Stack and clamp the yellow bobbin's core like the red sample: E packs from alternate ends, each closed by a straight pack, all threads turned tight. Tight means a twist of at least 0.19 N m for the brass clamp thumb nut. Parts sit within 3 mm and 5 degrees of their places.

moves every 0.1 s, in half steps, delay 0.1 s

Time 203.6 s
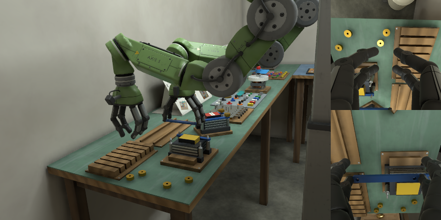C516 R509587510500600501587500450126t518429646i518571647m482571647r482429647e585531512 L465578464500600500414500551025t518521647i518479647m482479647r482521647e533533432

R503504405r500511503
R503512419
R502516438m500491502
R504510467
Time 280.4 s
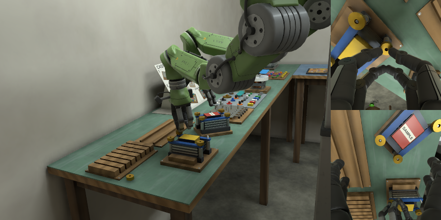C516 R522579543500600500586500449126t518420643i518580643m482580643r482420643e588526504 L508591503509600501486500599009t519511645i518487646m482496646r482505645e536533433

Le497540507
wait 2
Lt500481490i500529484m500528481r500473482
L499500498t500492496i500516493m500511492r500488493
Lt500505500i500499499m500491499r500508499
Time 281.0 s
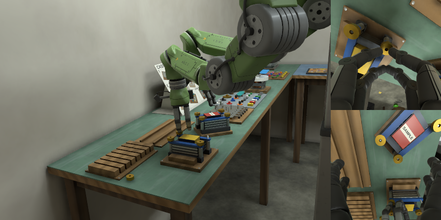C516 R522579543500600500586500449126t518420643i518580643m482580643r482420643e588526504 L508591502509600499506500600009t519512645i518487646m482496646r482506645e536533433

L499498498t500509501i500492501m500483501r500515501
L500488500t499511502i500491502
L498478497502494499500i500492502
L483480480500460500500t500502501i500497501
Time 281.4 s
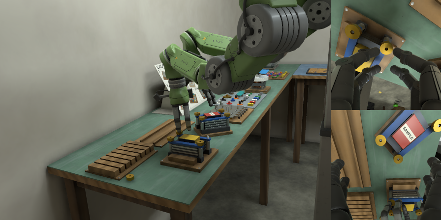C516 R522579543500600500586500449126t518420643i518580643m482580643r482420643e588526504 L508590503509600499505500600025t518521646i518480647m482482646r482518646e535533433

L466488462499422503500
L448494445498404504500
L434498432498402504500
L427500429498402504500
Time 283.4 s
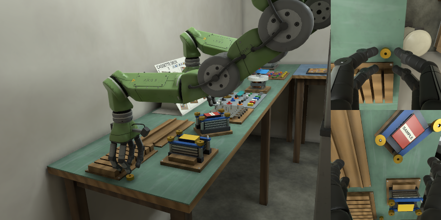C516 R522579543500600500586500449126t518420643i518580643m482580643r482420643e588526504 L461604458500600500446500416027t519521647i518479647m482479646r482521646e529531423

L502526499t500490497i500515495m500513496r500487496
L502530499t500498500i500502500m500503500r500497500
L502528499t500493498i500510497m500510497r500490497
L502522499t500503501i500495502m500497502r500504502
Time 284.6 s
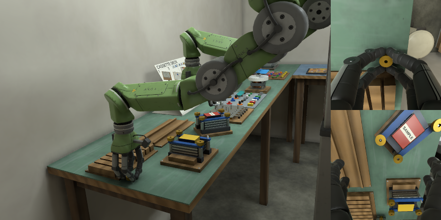C516 R522579543500600500586500449126t518420643i518580643m482580643r482420643e588526504 L461612458500600500446500416000t519507647i518492647m482493647r482508647e528533424

Lt500487493i500518491m500517491r500482491
Lt500488494i500517492m500516492r500483492
Lt500486493i500519490m500518490r500481490
Lt500485492i500522488m500521488r500479488
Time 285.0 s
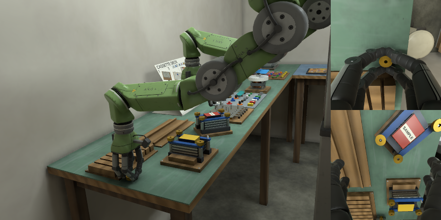C516 R522579543500600500586500449126t518420643i518580643m482580643r482420643e588526504 L461612458500600500446500416000t519505646i518494646m482494646r482505646e528533424

Lt500483491i500524487m500523487r500477487
hold
Li500525486m500522488r500478488
Lt499483490m500523487r500478487
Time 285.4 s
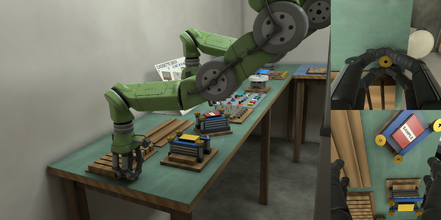C516 R522579543500600500586500449126t518420643i518580643m482580643r482420643e588526504 L461612458500600500446500416000t519504646i518494646m482496645r482504645e528533424

Lt499482490i500526485r500477486
Lm500524486r500476486
Lt500481490i500527485
Lt500481489i500528484m500525485r500475485
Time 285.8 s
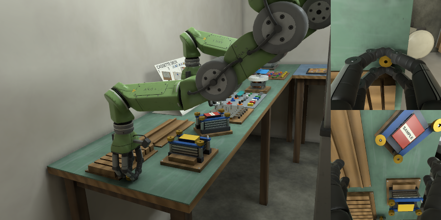C516 R522579543500600500586500449126t518420643i518580643m482580643r482420643e588526504 L461612458500600500446500416000t518504646i518494646m482497645r482504645e528533424

L501496497i500528483
L501482497t500480489i500529483m500526484r500474484
L505466501t500480488i500529482
L525448511i500530482m500527483r500473483
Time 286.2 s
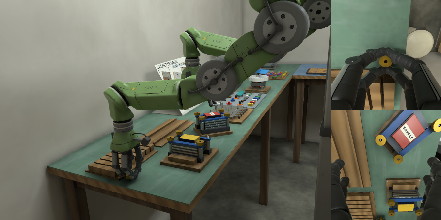C516 R522579543500600500586500449126t518420643i518580643m482580643r482420643e588526504 L461610458500600500446500416000t519504646i518494646m482497645r482504646e528533423

L547436521502492499500t500479488i500530481
L566438528500452500500t499480488i500530481m500528482r500471481
L575446532500412500500
L579452534500392500500
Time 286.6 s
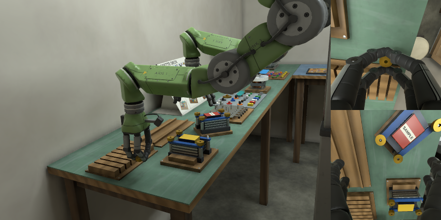C516 R522579543500600500586500449126t518420643i518580643m482580643r482420643e588526504 L472597463499600500467500405000t519503646i518496646m482497645r482504646e535529421

L578454537502388499500
L580462536501390497500e526482482
L582472535501392497500i500531480e522496482
L583484537502392499500t500480488
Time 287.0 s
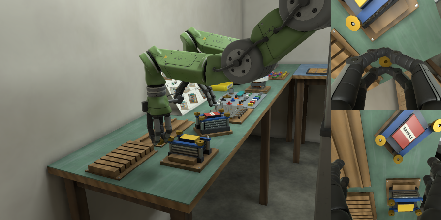C516 R522579543500600500586500449126t518420643i518580643m482580643r482420643e588526504 L489588471499600500547500412000t518503646i518495646m482497645r482504645e543523417

L585492537502392499500
L588498538501392497500
L588500538501392497500
L585500537502392499500
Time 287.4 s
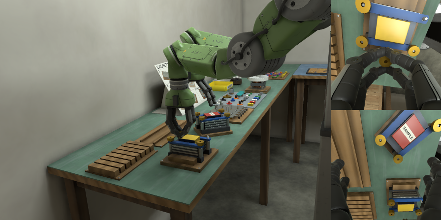C516 R522579543500600500586500449126t518420643i518580643m482580643r482420643e588526504 L507587479499600500596501474000t519502646i518495646m482497645r482504646e546519413

L585500537502394499500
L577504535502392499500
L563510527502390499500
L541510517501418497500
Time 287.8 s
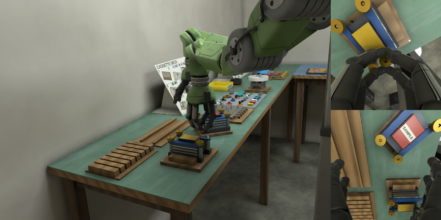C516 R522579543500600500586500449126t518420643i518580643m482580643r482420643e588526504 L524587487499600500585501552000t519502646i518495647m482497645r482504645e545517413

L517506506501462497500i500530480
hold
L501498497500500500500i500531479m500529481
hold
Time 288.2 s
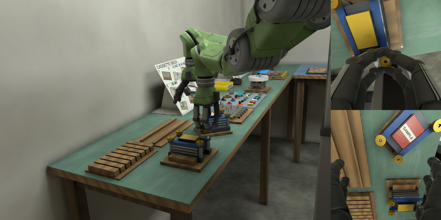C516 R522579543500600500586500449126t518420643i518580643m482580643r482420643e588526504 L527589489500600500568500573000t519502645i518495647m482497645r482504646e544517414

L502500499
L502506499
L502512499
L503516498
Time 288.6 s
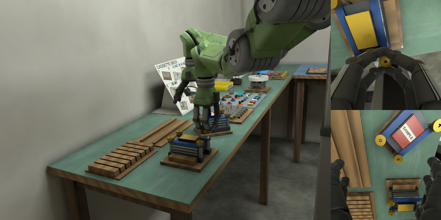C516 R522579543500600500586500449126t518420643i518580643m482580643r482420643e588526504 L527589489500600500568500573000t519502645i518494647m482497645r482503645e544517414

L502516496
L501512497
L500510500
L502508499
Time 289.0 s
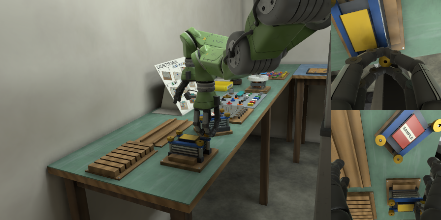C516 R522579543500600500586500449126t518420643i518580643m482580643r482420643e588526504 L527593489500600500568500573000t519501645i518494647m482497645r482504645e544518415

L502506499
L502502499500530500500
L501500497500578500500t499484491i500529483m500525485r500475485
L501500497502608499500t499487493i500525486m500522487r500477487
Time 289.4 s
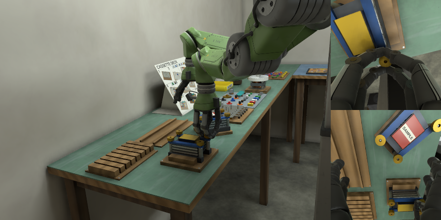C516 R522579543500600500586500449126t518420643i518580643m482580643r482420643e588526504 L528594489500600500580500560000t519501645i518494647m482496645r482504646e544519415

L501500497502616499500
L502500499500618500500t500485491i500528483m500525485r500474484
L502500499500618500500t500483489i500531480m500528482r500471481
L501500497500618500500t500482489i500533479m500529481r500469480
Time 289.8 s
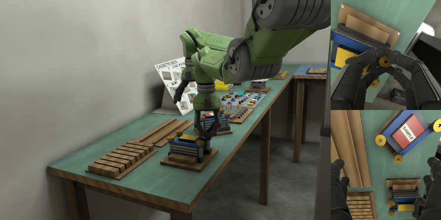C516 R522579543500600500586500449126t518420643i518580643m482580643r482420643e588526504 L528594489500600500597500477000t519501645i518493647m482496646r482505646e544522414

L502500499500618500500m500530481
L502500499500618500500i500534478
L501500497500616500500
L502500499500616500500
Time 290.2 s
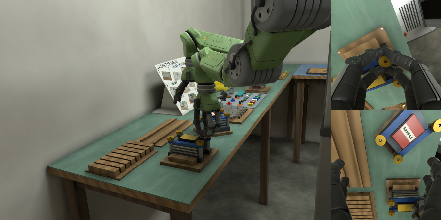C516 R522579543500600500586500449126t518420643i518580643m482580643r482420643e588526504 L528594488500600500543500410000t519501645i518492648m482496646r482505646e544525414

L502498499500618500500
L502498499500618500500
L502500499500618500500i500534478m500528482r500471481
L502500499500618500500
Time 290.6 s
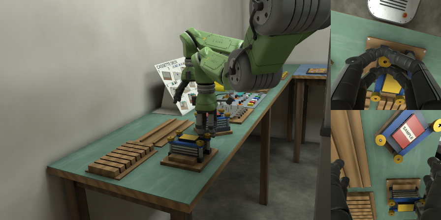C516 R522579543500600500586500449126t518420643i518580643m482580643r482420643e588526504 L527594488500600500457500410000t519500644i518493647m482497645r482504646e545528413

L502500499500618500500
L502500499500616500500
L502500499500616500500m500528481r500470480
L502500499500618500500t499484490i500534478m500527482r500471481
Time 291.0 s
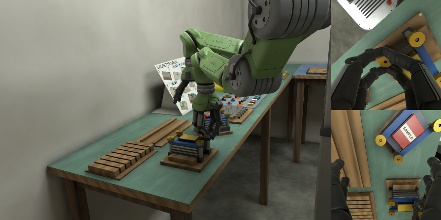C516 R522579543500600500586500449126t518420643i518580643m482580643r482420643e588526504 L527594489500600500403500476000t519500644i518491648m482497645r482505646e545531413

L502500499500618500500t499483489i500535477m500528481r500469479
L501498497500618500500
L502498499500618500500r500468479
L502500499500618500500t499483490
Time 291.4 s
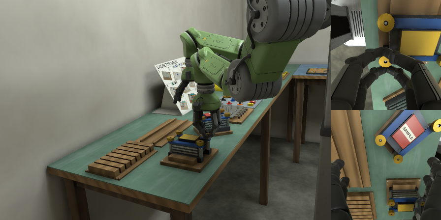C516 R522579543500600500586500449126t518420643i518580643m482580643r482420643e588526504 L527594489501600500421500561000t519500644i518491648m482497645r482506647e545533414

L501500497501616502500
L501500497501616502500
L501500497500616500500
L501500497500586500500t499487492i500531481m500524485r500472483
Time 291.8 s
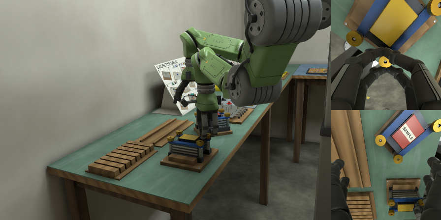C516 R522579543500600500586500449126t518420643i518580643m482580643r482420643e588526504 L528594489500600500497500600000t519500644i518491648m482497645r482506647e544536414

L502498499500540500500t499499498i500515491m500508494r500488492
Lt500513502i500497497m500491500r500505499
Lt500516502i500491498m500487501r500510500
Li500491500m500488502r500510501
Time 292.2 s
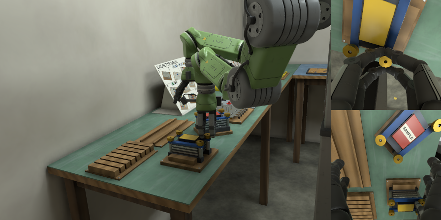C516 R522579543500600500586500449126t518420643i518580643m482580643r482420643e588526504 L528594489500600500526500597000t519507645i518491646m482493645r482508646e544537414

L501500497i500493501
hold
hold
hold
L502488499
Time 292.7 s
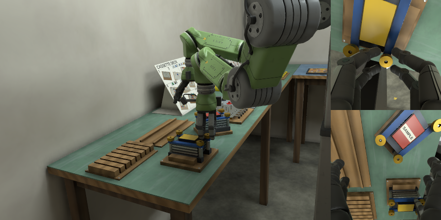C516 R522579543500600500586500449126t518420643i518580643m482580643r482420643e588526504 L527594489500600500525500597018t519517646i518483646m482483647r482517647e544537414

L502478499500492500500
L502480499500450500500
L502486499500406500500
L505492501501388497500
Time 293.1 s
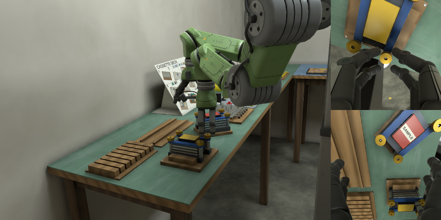C516 R522579543500600500586500449126t518420643i518580643m482580643r482420643e588526504 L528591489500600500510500600018t519517646i518483646m482483647r482517647e544536414

L509496507501384495500
L508498509503384493500
L504498511506384494500
L498498513510382497500
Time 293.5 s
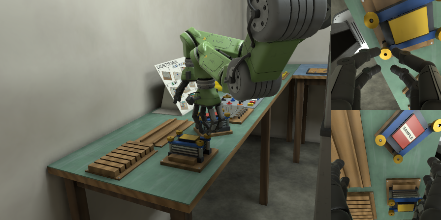C516 R522579543500600500586500449126t518420643i518580643m482580643r482420643e588526504 L529590490503600502430500572018t519517646i518483646m482483647r482517647e544532414

L492498514508384498500
L488498507504384500500
L486498499503384501500
L487498494501384502500
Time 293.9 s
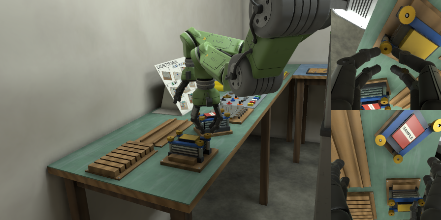C516 R522579543500600500586500449126t518420643i518580643m482580643r482420643e588526504 L527590493499600509400500491018t519517646i518483646m482483647r482517647e545530412

L487500489500384500500
L487500487500382500500
L491498485500382500500
L497498483500384500500
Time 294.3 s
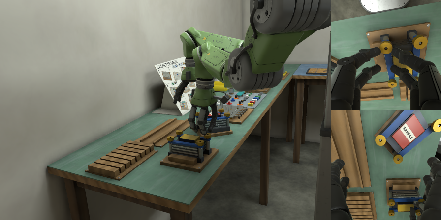C516 R522579543500600500586500449126t518420643i518580643m482580643r482420643e588526504 L524590491492600505444500417018t519517646i518483646m482483647r482517647e545527413

L500500481501384502500e499490505
L503502482500382500500
L506504483500382500500
L510504485500384500500
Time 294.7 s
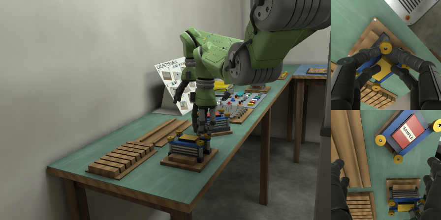C516 R522579543500600500586500449126t518420643i518580643m482580643r482420643e588526504 L523590487491600497529500404018t519517646i518483646m482483647r482517647e544524414

L513502487500384500500
L516500488500384500500
L518500491500384500500
L517500497500382500500
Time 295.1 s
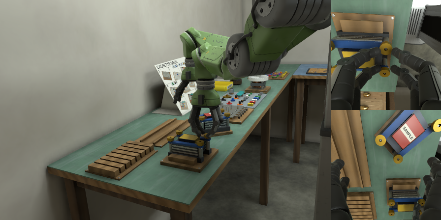C516 R522579543500600500586500449126t518420643i518580643m482580643r482420643e588526504 L526591484497600491592500461018t519517646i518483646m482483647r482517647e544519415

L517502501500382500500t500498500i500503500m500503500r500497500
L516502504498384501500t500496500i500505500m500505500r500495500
L516500507500392500500m500505500r500495500
L511500503500432500500t500496500i500505500m500505500r500494500
